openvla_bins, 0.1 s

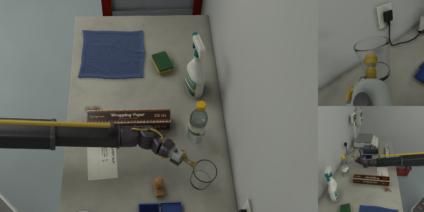R 121 200 1501, 83 47 -30, -56 68 -48, 0. Camera 1457, 3 -57 -82

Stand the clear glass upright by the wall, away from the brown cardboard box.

128 132 132 128 127 127 0
